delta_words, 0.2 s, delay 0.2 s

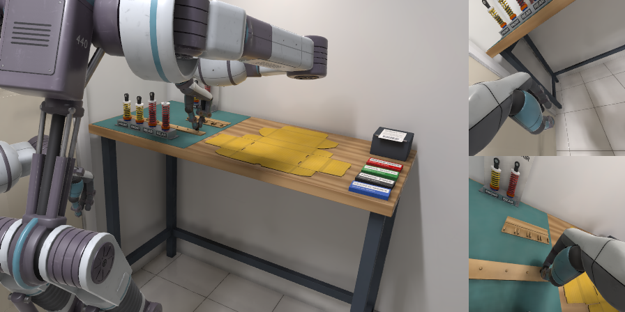R -109 442 1442, 0 100 0, 79 0 61, 0, tips 21 47 153, 24 69 155, 9 54 82. L -442 645 1131, 0 100 0, -19 0 -98, 20, tips 22 -38 153, 30 -78 154, 6 -78 154. Base. Camera 1333, 2 36 93, 100 -6 0

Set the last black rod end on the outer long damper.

R left 18 up 45 near 9 ccw 2 tipright 1t502518494i503483493m500502497 L right 0 open 1t500500500i500499500m500500500 B500500500
